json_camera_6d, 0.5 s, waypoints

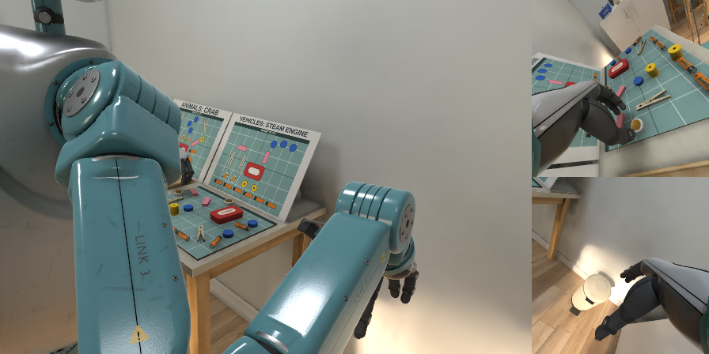R 172 198 522, -4 94 34, 71 -21 67, 96, tips 15 -12 123, 21 106 124, 4 106 125. L -304 7 1213, -4 94 34, -87 -20 45, 40, tips 15 -20 124, 24 -76 125, 6 -75 125. Base. Camera 1242, 4 -94 -34
{"right": {"position": [0.172, 0.198, 0.522], "rotation": [-0.702, -0.272, 0.658, 0.710, -0.214, 0.670], "gripper": 0.096, "thumb": [0.015, -0.012, 0.123], "index": [0.021, 0.106, 0.124], "middle": [0.004, 0.106, 0.125]}, "left": {"position": [-0.304, 0.007, 1.213], "rotation": [-0.492, 0.277, -0.825, -0.870, -0.204, 0.450], "gripper": 0.040, "thumb": [0.015, -0.020, 0.124], "index": [0.024, -0.076, 0.125], "middle": [0.006, -0.075, 0.125]}, "base": [0.000, 0.000, 0.000]}

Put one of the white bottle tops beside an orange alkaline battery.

{"right": {"position": [0.172, 0.198, 0.523], "rotation": [-0.702, -0.272, 0.658, 0.710, -0.214, 0.671], "gripper": 0.096, "thumb": [0.015, -0.012, 0.123], "index": [0.021, 0.106, 0.124], "middle": [0.004, 0.106, 0.125]}, "left": {"position": [-0.305, 0.047, 1.227], "rotation": [-0.492, 0.277, -0.825, -0.869, -0.204, 0.450], "gripper": 0.042, "thumb": [0.015, -0.020, 0.124], "index": [0.024, -0.074, 0.126], "middle": [0.006, -0.075, 0.125]}, "base": [0.000, 0.000, 0.000]}
